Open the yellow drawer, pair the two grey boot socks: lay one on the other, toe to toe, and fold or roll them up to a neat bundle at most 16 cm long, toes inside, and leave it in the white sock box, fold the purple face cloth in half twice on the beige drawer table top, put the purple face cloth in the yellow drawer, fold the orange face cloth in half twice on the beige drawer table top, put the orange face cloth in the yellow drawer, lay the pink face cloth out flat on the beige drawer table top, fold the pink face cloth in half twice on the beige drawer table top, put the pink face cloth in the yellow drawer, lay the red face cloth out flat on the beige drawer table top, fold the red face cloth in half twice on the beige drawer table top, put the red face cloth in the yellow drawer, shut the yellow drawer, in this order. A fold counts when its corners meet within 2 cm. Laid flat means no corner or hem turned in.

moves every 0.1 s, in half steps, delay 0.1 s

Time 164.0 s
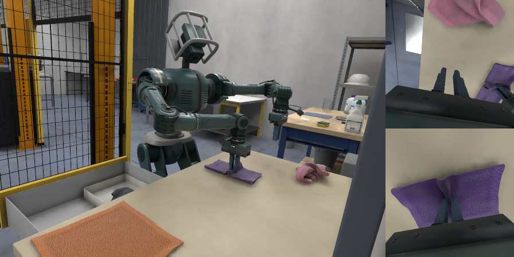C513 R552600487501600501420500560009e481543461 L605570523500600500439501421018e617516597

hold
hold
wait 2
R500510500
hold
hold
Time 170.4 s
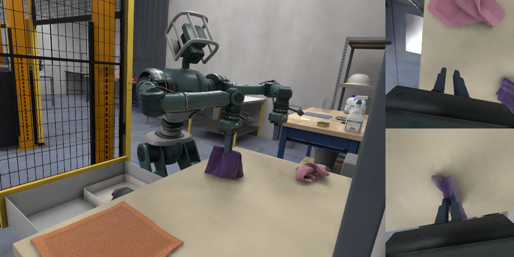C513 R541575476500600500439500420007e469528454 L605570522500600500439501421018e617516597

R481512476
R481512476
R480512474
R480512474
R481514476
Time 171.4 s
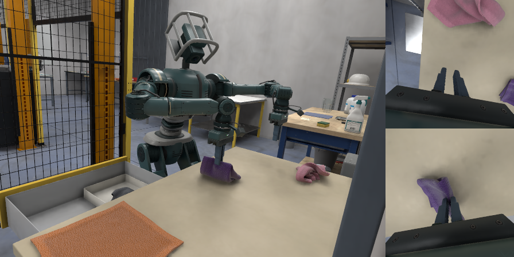C513 R531583462500600500439500421007e457531453 L605570522500600500439501421018e617516597

R482520478
R482520478
R483518477
R483518477
R484520478
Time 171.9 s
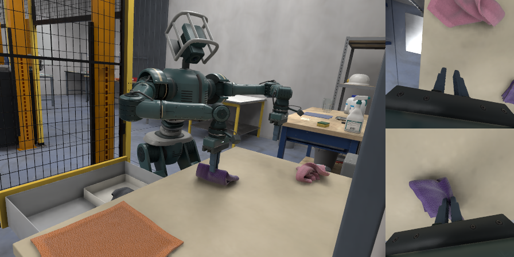C513 R526588456500600500439500421007e451533453 L605570522500600500439501421018e617516597

R483522480
R482522478
R484520478
R486520480
R486516482
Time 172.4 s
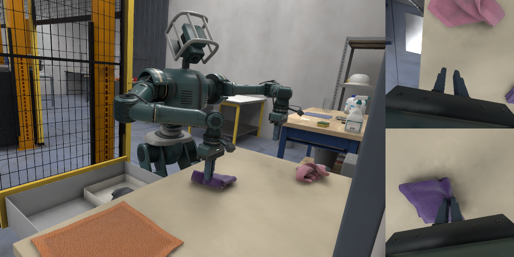C513 R522593451500600500439500421007e447534454 L605570522500600500439501421018e617516597

R489512488
R495506493
hold
hold
hold
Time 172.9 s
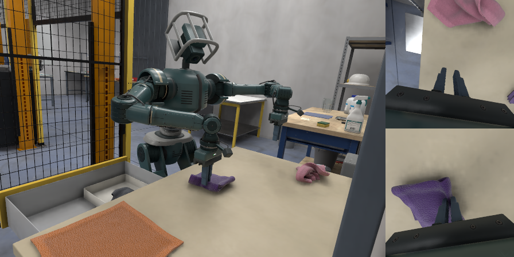C513 R520596448500600500439500421007e445535454 L605570523500600500439501421018e617516597

R495498496500500500519
R492496491
R488496484
R485496481
R485492484
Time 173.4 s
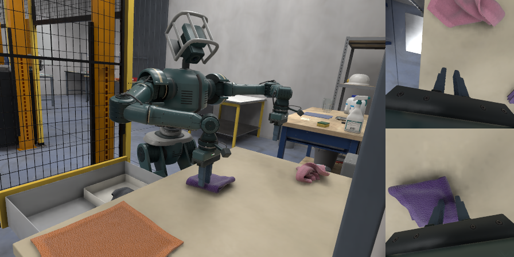C513 R517596445500600500439500421026e444535454 L605570522500600500439501421018e617516597

R489486491
R494480498
R496474505
R496472507
R496472507
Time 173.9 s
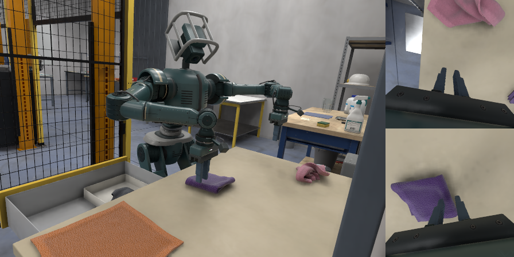C513 R515590444500600500439500421026e441533454 L605570522500600500439501421018e617516597

R498474509
R499476513
R500482518
R503488524
R503490527e501488498
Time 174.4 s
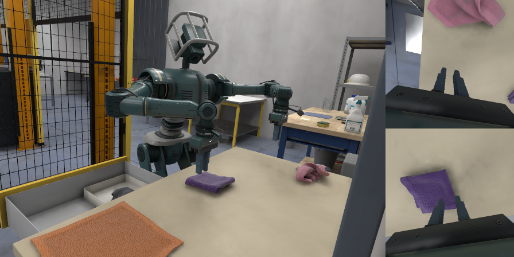C513 R515584448500600500439500421026e440531454 L605570522500600500439501421018e617516597

R505490528e501488498
R505490528e503498500
R503490530e503502500
R502492528e503500500
R505490528e504496498
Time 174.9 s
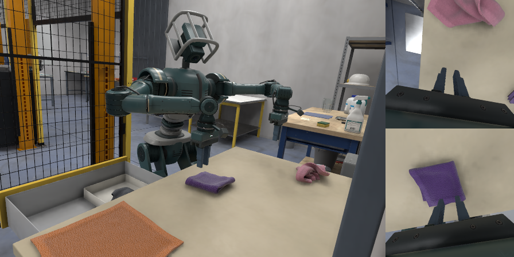C513 R516582455500600500439500421026e441529454 L605570522500600500439501421018e617516597

R505490528
R503492527
R503492521
R502494515
R501496508
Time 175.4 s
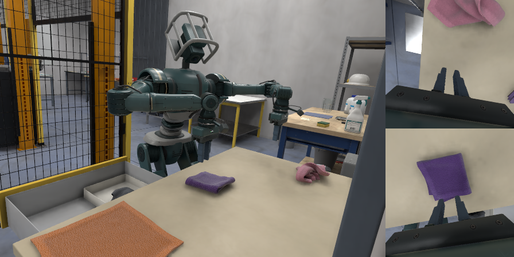C513 R517579462500600500439500421026e443529453 L605570522500600500439501421018e617516597

R500498503
hold
hold
R497508503
R494516510
R488526516
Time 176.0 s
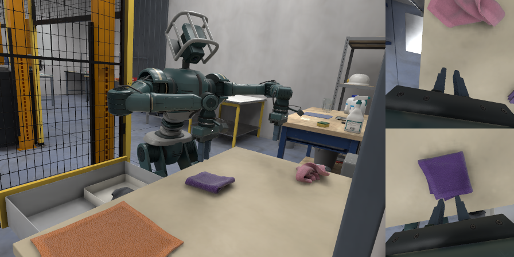C513 R517580463500600500439500421026e442529453 L605570522500600500439501421018e617516597

R487532518
R486538519
R485538517
R489540512
R493540508
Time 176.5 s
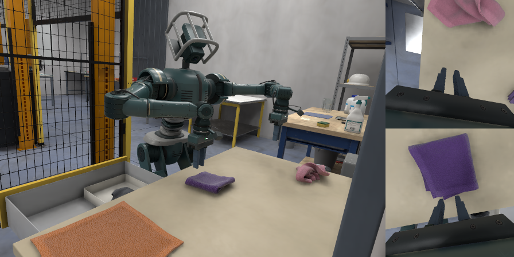C513 R513589468500600500439500421026e439532454 L605570522500600500439501421018e617516597

R496536505
R497524503
R499512502
hold
R500500500
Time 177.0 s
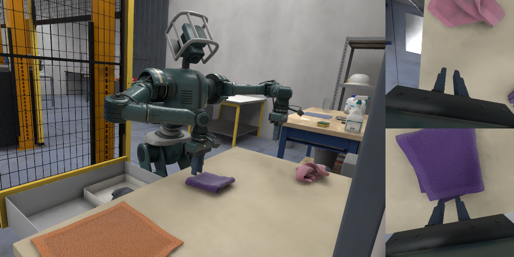C513 R512596469500600500439500421026e439535455 L605570522500600500439501421018e617516597

hold
hold
R500506500501500498500
R500514500
R500516500
R502516501
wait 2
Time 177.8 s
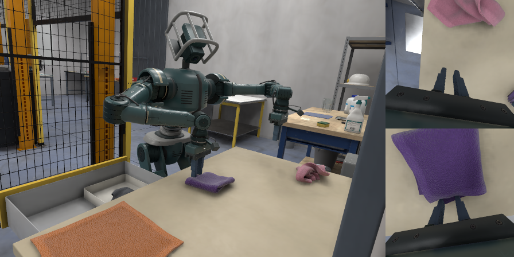C513 R512599469500600500439501421026e438537455 L605570523500600500439501421018e617516597

hold
hold
R500504500
hold
R500506500
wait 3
R500506500
hold
hold
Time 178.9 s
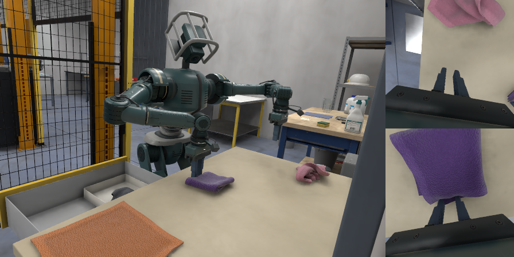C513 R512600469501600500439500421026e438537455 L605570523500600500439501421018e617516597

hold
R500506500
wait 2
R500506500500500500490
R500506500500500500490
R498506499502500501490
R497504500502500501492
R497506500500500500493
